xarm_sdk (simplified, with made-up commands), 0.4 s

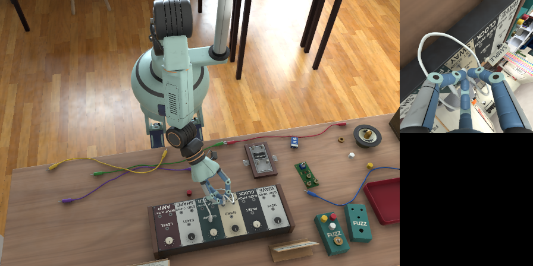R 529 83 97, 64 41 -65, 55 35 76, 6, tips 0 -9 143, 11 4 145, -12 4 145. Base. Camera 1058 -99 1199, -58 12 -80, 18 98 1
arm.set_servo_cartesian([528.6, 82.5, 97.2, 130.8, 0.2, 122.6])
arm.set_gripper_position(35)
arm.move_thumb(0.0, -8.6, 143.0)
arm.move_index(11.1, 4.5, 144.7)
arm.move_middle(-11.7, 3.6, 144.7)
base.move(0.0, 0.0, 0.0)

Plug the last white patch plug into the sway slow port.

arm.set_servo_cartesian([532.6, 82.3, 91.5, 130.8, 0.1, 122.6])
arm.set_gripper_position(0)
arm.move_thumb(0.0, -7.8, 142.7)
arm.move_index(3.0, 3.3, 141.3)
arm.move_middle(-4.0, 3.4, 141.9)
